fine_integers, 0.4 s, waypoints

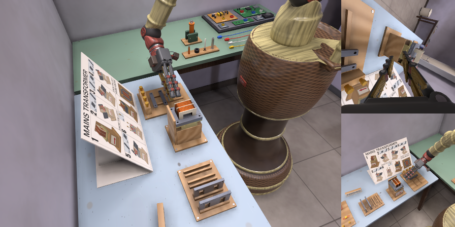R 560 98 121, -10 86 -51, -44 42 79, 25. Base. Camera 669 705 680, -11 -67 -73, -97 22 -6
55970,9792,12066,-6623,25237,14792,2480,0,0,0

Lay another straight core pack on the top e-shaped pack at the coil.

57105,8000,11066,-12945,26461,9408,2480,42,-44,1
